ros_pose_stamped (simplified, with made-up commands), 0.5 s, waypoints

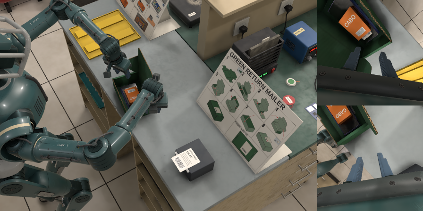R 540 -193 1010, 7 23 -97, 95 -32 -1, 35. L 497 53 987, 21 11 -97, -57 82 -3, 46. Base. Camera 247 -1022 2278, 21 54 -82, 93 -38 -1
right_pose: {position: {x: 0.5398, y: -0.1928, z: 1.0103}, orientation: {x: -0.806, y: -0.580, z: -0.094, w: 0.072}}
right_gripper: {position: 0.0351}
left_pose: {position: {x: 0.4968, y: 0.0533, z: 0.9867}, orientation: {x: -0.299, y: 0.947, z: 0.020, w: 0.115}}
left_gripper: {position: 0.0456}
base: {forward: 0.0000, left: 0.0000, turn_left: 0.000}

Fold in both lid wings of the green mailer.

right_pose: {position: {x: 0.5801, y: -0.1862, z: 1.0143}, orientation: {x: -0.695, y: -0.706, z: -0.098, w: 0.088}}
left_pose: {position: {x: 0.4950, y: 0.0910, z: 1.0123}, orientation: {x: 0.009, y: 0.990, z: -0.006, w: 0.138}}
left_gripper: {position: 0.0395}
